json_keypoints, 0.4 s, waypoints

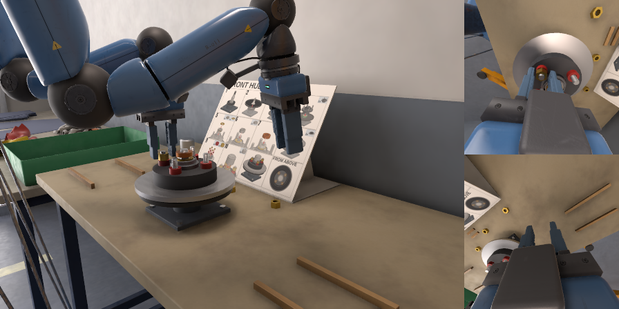R 462 -392 187, 14 -6 -99, -42 -91 0, 34. L 359 -119 140, 0 0 -100, 98 -20 0, 30. Base. Camera -22 -810 341, 62 74 -26, 76 -65 -2
{"right": {"points": [445.4, -384.8, 305.1, 473.6, -368.0, 186.6, 451.2, -416.8, 186.6]}, "left": {"points": [359.1, -120.0, 259.6, 384.0, -124.6, 139.6, 335.0, -114.3, 139.5]}, "base": [0.0, 0.0, 0.000]}

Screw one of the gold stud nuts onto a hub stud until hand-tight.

{"left": {"points": [359.5, -119.1, 259.5, 369.5, -119.6, 139.5, 349.5, -117.2, 139.5]}}
